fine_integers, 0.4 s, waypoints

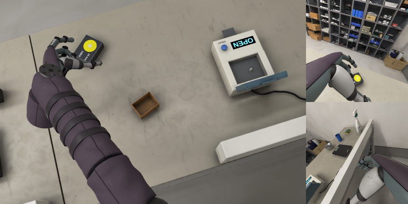R 534 14 240, 19 73 -66, 78 -52 -35, 114, tips 15 -24 137, 21 109 141, 4 109 141, -13 110 136, -28 111 118. L 458 817 181, 72 -18 -67, -23 -97 1, 64, tips 15 13 140, 15 -97 141, 7 -35 80, -9 -32 71, -22 -32 62. Camera 201 411 1009, 25 19 -95, 47 -88 -5
53405,1404,24008,-21837,-9664,-6790,11420,1511,-2437,13742,2105,10921,14064,394,10946,14055,-1255,10998,13595,-2808,11107,11815,45779,81674,18070,27553,-3168,12327,6394,1533,1316,13979,1523,-9656,14063,659,-3501,8031,-869,-3243,7051,-2192,-3198,6247

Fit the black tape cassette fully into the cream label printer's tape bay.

53405,1423,23999,-21834,-9668,-6794,11420,1511,-2436,13742,2106,10920,14064,394,10946,14055,-1256,10998,13595,-2808,11107,11815,47765,88993,7521,28085,-2343,12485,6433,1526,1324,13976,1526,-9674,14062,659,-3573,7987,-868,-3242,7061,-2190,-3200,6239
